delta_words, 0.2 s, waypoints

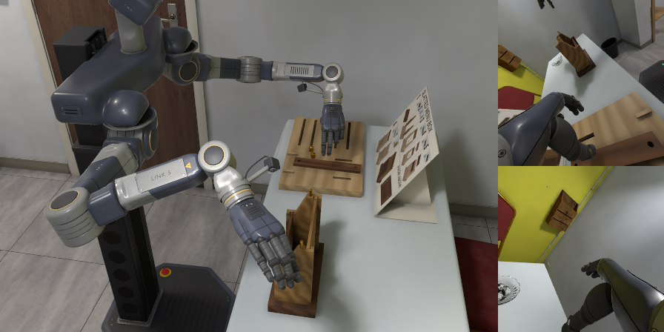R 31 708 662, 21 91 -36, 47 -42 -78, 96, tips 15 -12 123, 21 106 124, 4 106 125, -13 107 122, -28 104 102. L 228 936 1424, -1 100 -2, 9 2 100, 66, tips 15 -6 125, 23 -87 126, 7 -87 125, -10 -40 66, -21 -39 60. Base. Camera 1084, -2 58 81, 100 3 0

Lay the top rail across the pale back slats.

R right 0t500500500r500500500l500500500 L right 12 down 31 away 33 tipaway 1 cw 7 open 1t500500500i500500500m500500500r500500500l500500500 B500500500
